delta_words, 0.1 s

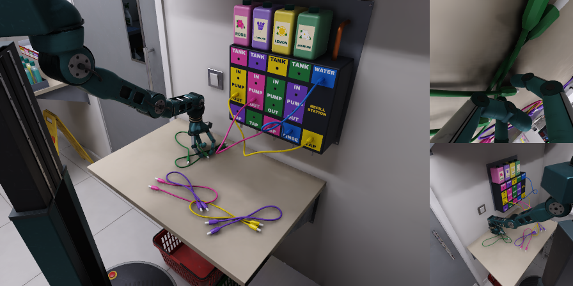R -64 804 1101, 26 80 -54, 35 -60 -72, 36, tips 0 29 106, 21 12 152, -22 13 152. Base. Camera 1713, -1 56 83, 100 2 0

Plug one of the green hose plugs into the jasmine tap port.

R up 1 away 2 tipaway 0 open 1t500500499i500500500m500500500 B500500500
